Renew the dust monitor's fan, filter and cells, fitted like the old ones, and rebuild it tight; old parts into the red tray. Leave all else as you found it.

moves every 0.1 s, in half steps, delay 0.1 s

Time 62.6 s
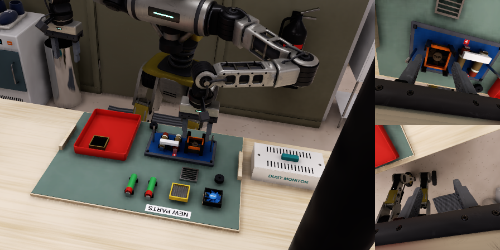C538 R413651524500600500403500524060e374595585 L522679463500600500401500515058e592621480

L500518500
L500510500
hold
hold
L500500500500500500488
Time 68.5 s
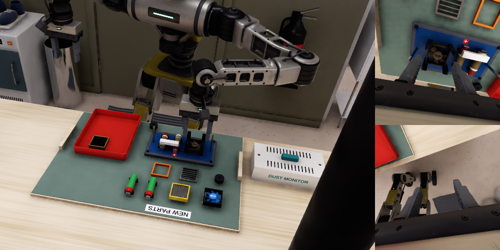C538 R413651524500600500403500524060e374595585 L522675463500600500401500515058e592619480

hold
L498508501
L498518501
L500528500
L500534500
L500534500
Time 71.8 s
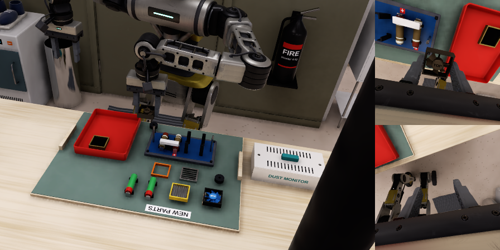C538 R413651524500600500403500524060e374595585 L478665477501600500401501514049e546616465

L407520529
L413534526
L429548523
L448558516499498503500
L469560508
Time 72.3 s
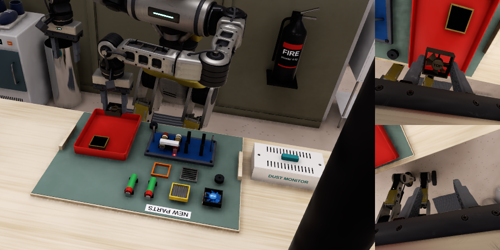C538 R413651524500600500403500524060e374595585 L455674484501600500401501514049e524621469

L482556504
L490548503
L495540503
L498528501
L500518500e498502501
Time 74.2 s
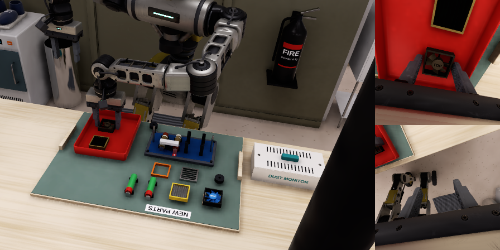C538 R413651524500600500403500524060e374595585 L451688486500600500401500513058e522627470

L502428499
L509416491
L522420481
L539440466
L558466450e560476482
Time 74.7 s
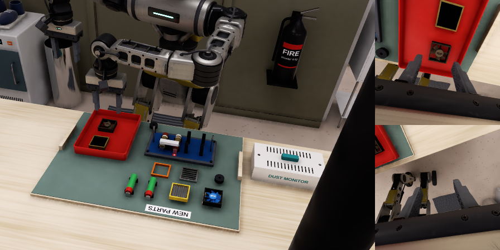C538 R413651524500600500403500524060e374595585 L455668483499600500401500513058e527617468

L572488438
L579504433502502499500
L581512432
L581514432
L580514430
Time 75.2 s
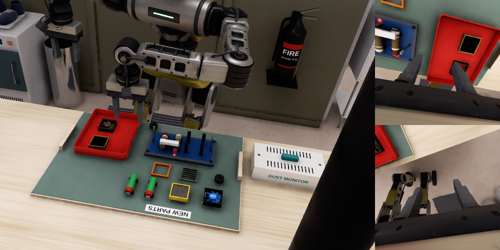C538 R413651524500600500403500524060e374595585 L475667465500600501401499514058e550618465

L580514430
L582514431e564498509
L582514431
L580512430
L580514430
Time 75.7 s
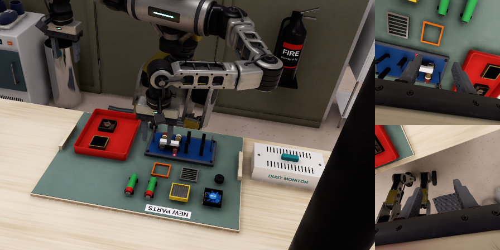C538 R413651524500600500403500524060e374595585 L498671445500600501401500514058e568619468

L580514430497502499500
L581512432
L581512432
L581514432e519498507
L575512435e513492505
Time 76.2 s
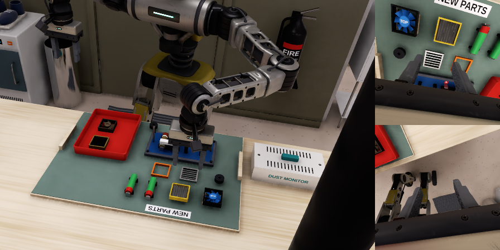C538 R413651524500600500403500524060e374595585 L520675426500600500401500515058e577620471

L564510445e504496500
L547510460e504504503
L528512475
L514512489
L505506496
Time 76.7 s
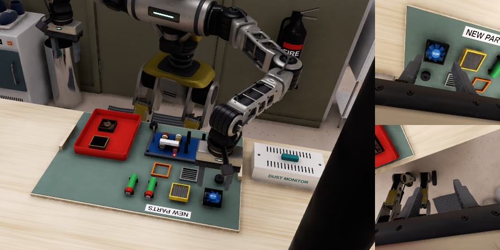C538 R413651524500600500403500524060e374595585 L534678415500600500401500515058e578620472

hold
hold
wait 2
L498516501
L498532501502502499500
L499538503
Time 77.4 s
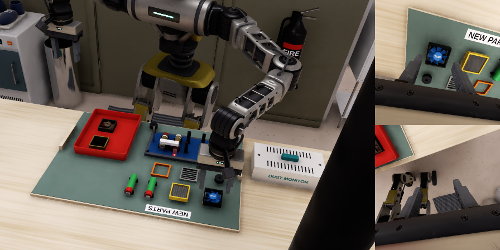C538 R413651524500600500403500524060e374595585 L534681414500600500401500515058e577621471

L499536503
L500528500
L500520500
L500510500
hold
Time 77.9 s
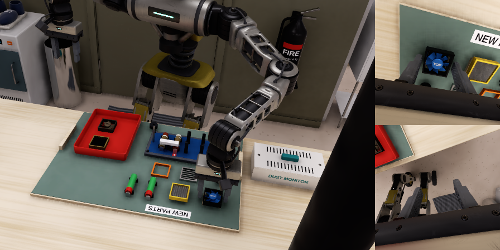C538 R413651524500600500403500524060e374595585 L534688415500600501401500516058e577624471

hold
L500500500500500500488
hold
hold
hold
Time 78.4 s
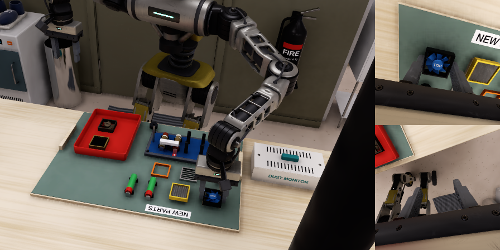C538 R413651524500600500403500524060e374595585 L534689415500600501401500516049e577624471

L498496501500500500496
L498486505
L497472512
L493464532
L487462555
L482462573
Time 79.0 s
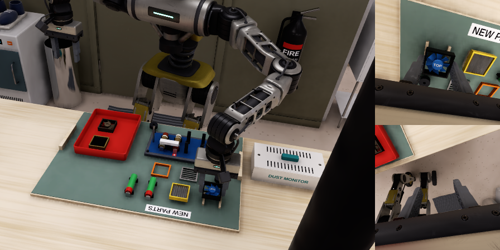C538 R413651524500600500403500524060e374595585 L533682420500600500401500516049e582622474

L478458584
L479456590e534482519
L479456590e531480518
L477458591e522484514
L478458588e516486510
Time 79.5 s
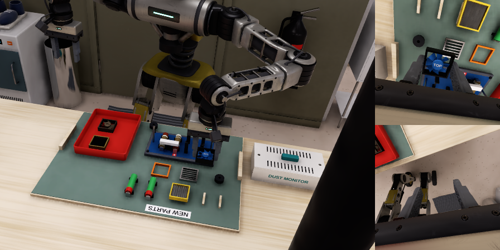C538 R413651524500600500403500524060e374595585 L527671444500600500401500516049e591617478

L481462580
L484470568
L488488548
L491508531
L494532516
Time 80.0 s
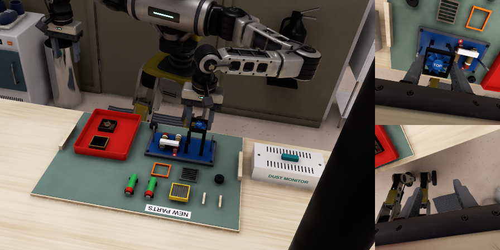C538 R413651524500600500403500524060e374595585 L523663462501600500401500515049e592616479

L498550505
L501546502
L500532500
L500516500
hold
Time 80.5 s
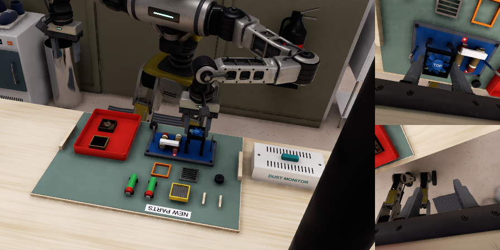C538 R413651524500600500403500524060e374595585 L522674463500600501401500516049e592619480

L500500500
L500500500
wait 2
L500512500
L500524500498500501500
L500530500
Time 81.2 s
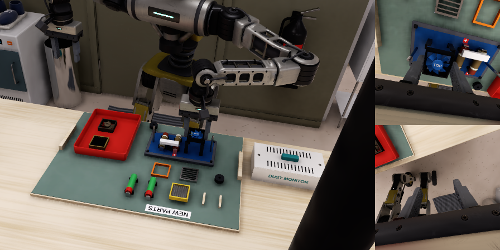C538 R413651524500600500403500524060e374595585 L522677463500600500401500516049e592620480

L500530500
L500530500
L500526500
L500520500
L500516500
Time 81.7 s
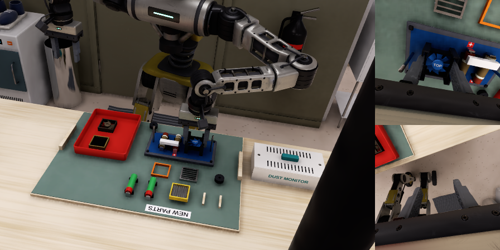C538 R413651524500600500403500524060e374595585 L522684463500600500401500516049e592623480

L500514500
L500510500
L500506500
hold
hold
L500500500
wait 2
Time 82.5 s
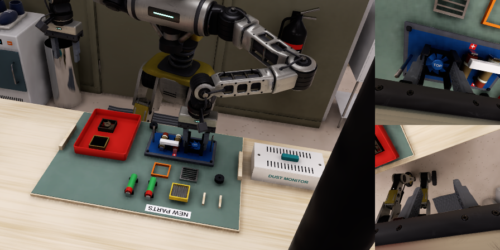C538 R413651524500600500403500524060e374595585 L522686463500600500401500516049e592623480

hold
L500500500500500500510
L500500500500500500509
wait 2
L500496500
L500484500
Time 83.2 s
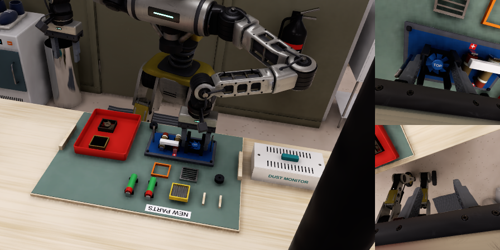C538 R413651524500600500403500524060e374595585 L522686463500600500401500516058e592623480

L500464500
L500442500
L500424500
L500414500
L499418498
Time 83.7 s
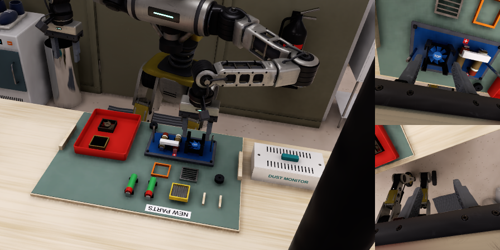C538 R413651524500600500403500524060e374595585 L522671463500600500401500516058e592618480

L492436493
L483462484
L472492474
L463518465500498500500e466500476
L453540454
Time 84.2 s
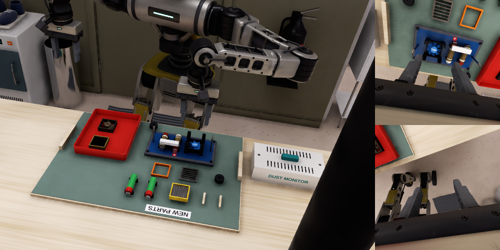C538 R413651524500600500403500524060e374595585 L518660459500600500401500515058e586616475

L445552446
L443558446
L444556447
L450550451
L459542462
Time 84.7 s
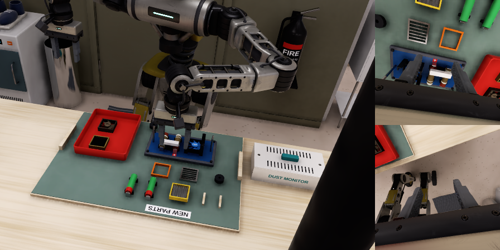C538 R413651524500600500403500524060e374595585 L503674445500600500401500515058e569621468

L475532476
L489522490
L496510495
hold
hold
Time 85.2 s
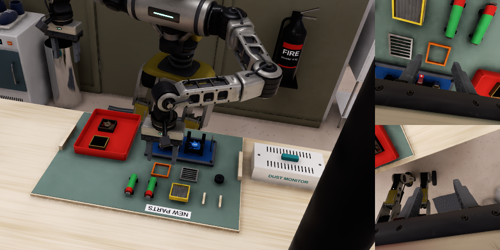C538 R413651524500600500403500524060e374595585 L498681440500600500401500515058e565624467

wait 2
L500516500
L501532502
L501538502
L500534500e498508501
L500528500
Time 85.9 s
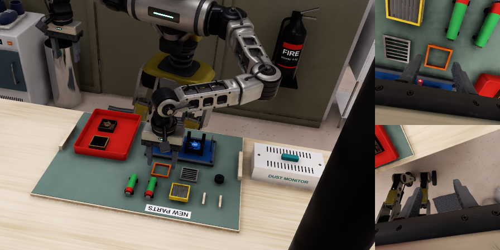C538 R413651524500600500403500524060e374595585 L498687440500600500401500515058e564627468

L500518500
L500510500501500502500
hold
L500500500
L500500500500500500488
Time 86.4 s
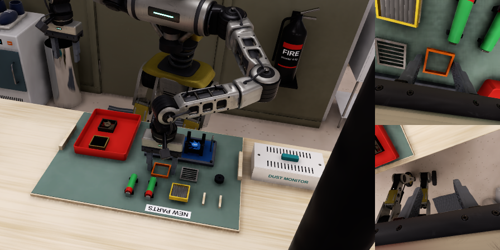C538 R413651524500600500403500524060e374595585 L498691440499600500401499515058e564628468

hold
hold
hold
L500498500
L501484502500500500496
L502468504
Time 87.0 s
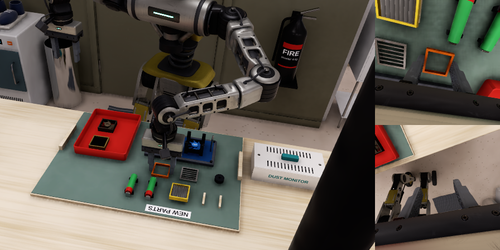C538 R413651524500600500403500524060e374595585 L498690440499600500401499515049e565627468

L512450512
L527438523
L541436538
L550438549
L557440554
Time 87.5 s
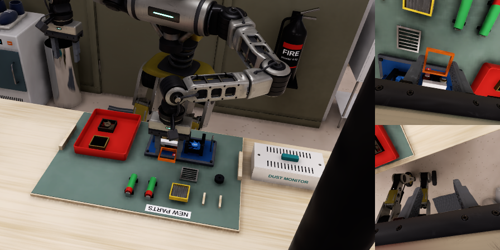C538 R413651524500600500403500524060e374595585 L505675447499600500401499515049e576621471

L560442555e562468528
L554450552e556472529
L546464544
L536488534
L527514525
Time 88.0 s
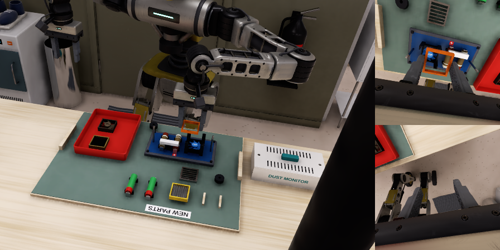C538 R413651524500600500403500524060e374595585 L519662460499600500401499515049e590616478

L516540515
L505554506
L501548502
L500534500
L500516500500500500500
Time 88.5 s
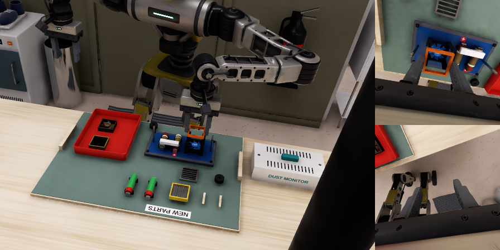C538 R413651524500600500403500524060e374595585 L522673463499600500401499515049e593620480

L500506500
hold
hold
hold
L500510500
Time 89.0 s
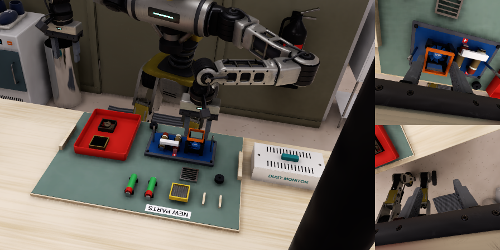C538 R413651524500600500403500524060e374595585 L522674463500600500401500515049e593620480

L500520500
L500526500
L500524500
L500520500
L499518498
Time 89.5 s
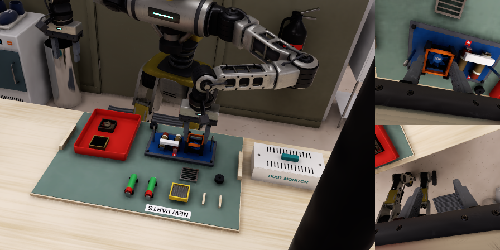C538 R413651524500600500403500524060e374595585 L522680463500600500401500515049e593622480

L500514500499500498500
L500510500
hold
hold
hold
L500502500500500500510
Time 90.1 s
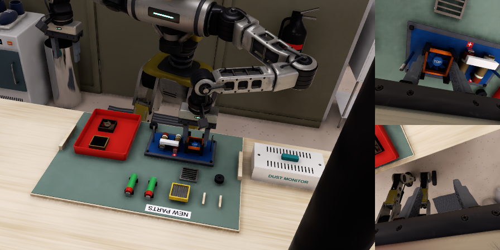C538 R413651524500600500403500524060e374595585 L522682463500600500401500515049e592623480

L500502500500500500509
hold
hold
L500492500
L500478500
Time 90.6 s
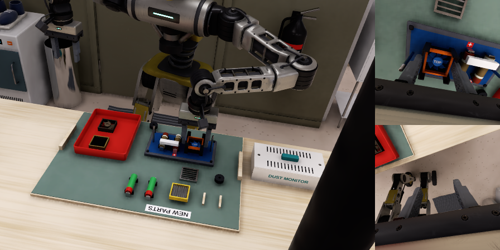C538 R413651524500600500403500524060e374595585 L522682463500600500401500515058e592623480

L502456499
L500436500
L499428498
L497432495e497470495
L496450482e489476492
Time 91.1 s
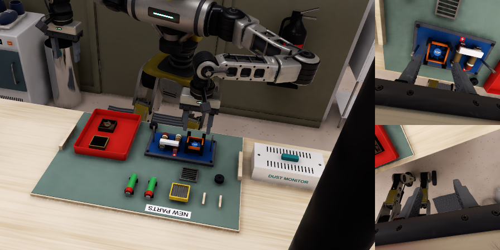C538 R413651524500600500403500524060e374595585 L522666462500600500401500515058e592617479

L492476466
L487502446
L484520426
L482530416
L479534410
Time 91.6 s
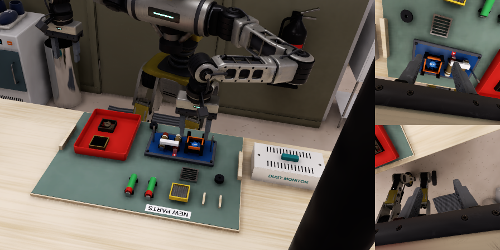C538 R413651524500600500403500524060e374595585 L518666446500600501401500515058e584617474

L477536407
L479534406
L481532414
L482528426e445504482
L486524444
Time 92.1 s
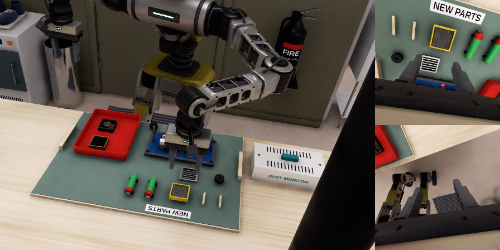C538 R413651524500600500403500524060e374595585 L513675423500600501401500515058e568621468

L492520466
L498516483
hold
hold
hold
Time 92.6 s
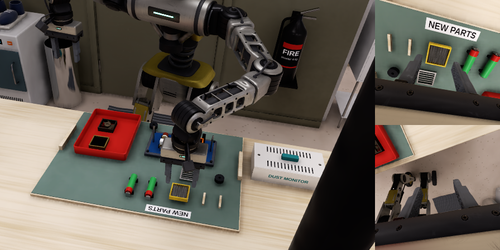C538 R413651524500600500403500524060e374595585 L512678418500600500401500515058e564622467

hold
hold
L498516501
L498534501
L498540501
L500536500500502500500
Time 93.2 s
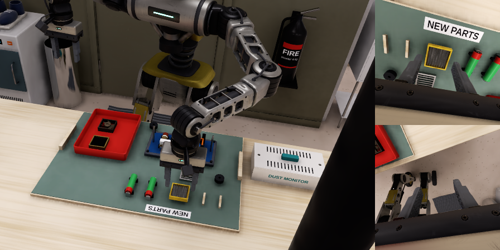C538 R413651524500600500403500524060e374595585 L511684418500600500401500515058e564624467

L500530500
L500520500
L500510500
hold
hold
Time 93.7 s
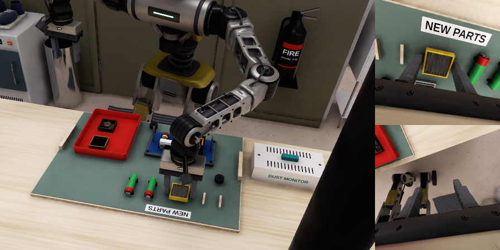C538 R413651524500600500403500524060e374595585 L512689418500600500401500516058e563626467

L500500500500500500488
hold
hold
hold
L498496501500500500496
L501484506
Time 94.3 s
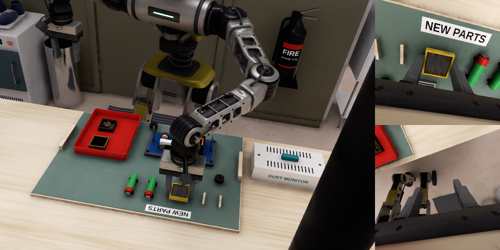C538 R413651524500600500403500524060e374595585 L511689418500600500401500516049e563626467

L503468516
L510460540
L516458566e555478513
L520454583e565474520
L523452593
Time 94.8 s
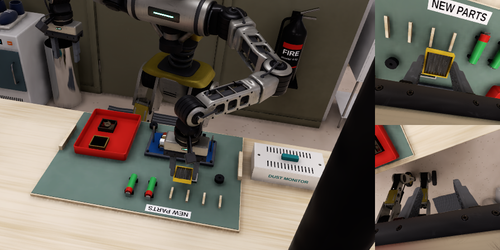C538 R413651524500600500403500524060e374595585 L515678431500600499401500516049e575621470

L523450598
L523450598
L522452592
L519458582
L515474564
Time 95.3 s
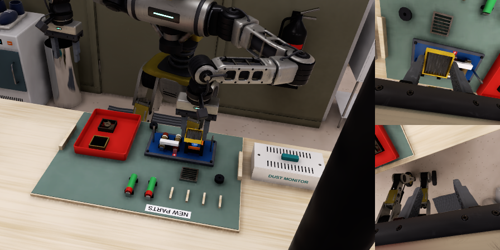C538 R413651524500600500403500524060e374595585 L521665457500600499401500516049e589617478

L510496544
L507526523
L503548510
L501548502
L500538500
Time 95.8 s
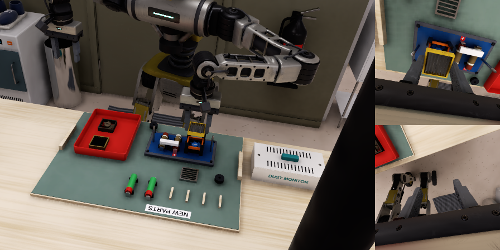C538 R413651524500600500403500524060e374595585 L522672463500600500401500516049e592620480

L500520500
hold
L500500500
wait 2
L498512501e500498500
L498522501
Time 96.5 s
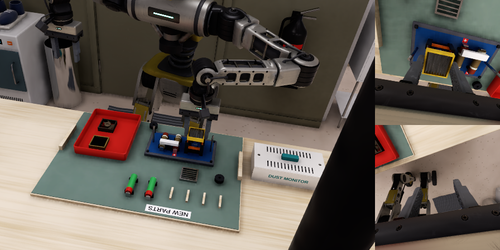C538 R413651524500600500403500524060e374595585 L522675463500600500401500516049e592620480

L499526498
L499522498
L500518500
L500516500
hold
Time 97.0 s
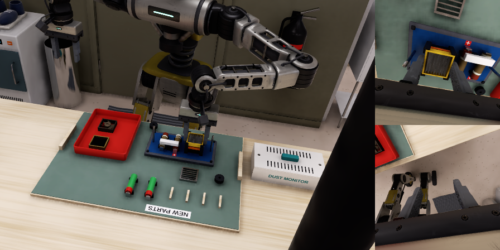C538 R413651524500600500403500524060e374594585 L522680463500600500401500516049e592622480

hold
hold
L500500500
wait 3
L500500500500500500510
L500500500500500500509
hold
